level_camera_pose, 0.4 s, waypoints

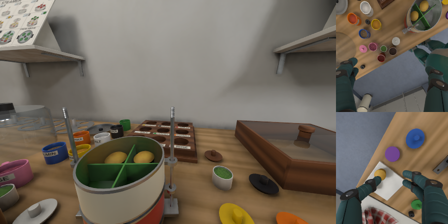R 782 138 -39, 2 100 -6, -45 6 89, 46, tips 0 -32 145, 12 31 147, -12 31 147. L -273 -57 136, -1 100 -1, 72 0 -70, 126, tips 0 82 142, 12 -81 143, -12 -81 142. Base. Head 9 14. Camera 230, 0 25 97, 100 0 0
R696534240502600494455506589046t500500500i500500500m500500500 L432486284499600499572500430126t500500500i500500500m500500500 B500500500 E500500

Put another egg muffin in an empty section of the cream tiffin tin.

R705536238502600493457507590046 Lt500501500
